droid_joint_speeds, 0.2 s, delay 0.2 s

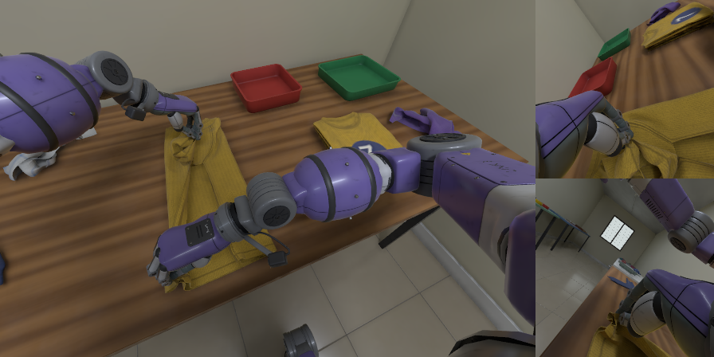R joints 83 42 -85 127 68 -22 -16, 319 93 39, 1 51 -86, 0 86 51, 0, tips 16 49 120, 23 56 126, 8 57 127, -13 49 122. L joints 115 18 -93 58 108 -50 -36, 647 -3 57, 0 0 -100, -38 92 0, 0, tips 18 -53 119, 23 -57 126, 5 -48 123, -12 -48 122. Torso joints 345. Base. Head -23 53. Camera 178 -28 436, 55 -23 -80, -38 -92 0

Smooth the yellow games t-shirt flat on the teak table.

[0.01, 0.01, -0.02, -0.01, 0.06, 0.03, -0.05, 1.00, 0.000, 0.000, 0.000, 0.000, 0.000, 0.000, 0.000, 0.000, 0.000, 0.000, 0.000, 0.000, -0.01, -0.01, 0.00, -0.01, 0.00, 0.00, 0.00, 1.00, 0.000, 0.000, 0.000, 0.000, 0.000, 0.000, 0.000, 0.000, 0.000, 0.000, 0.000, 0.000, 0.000, 0.000, 0.000, 0.00, 0.00, 0.00]
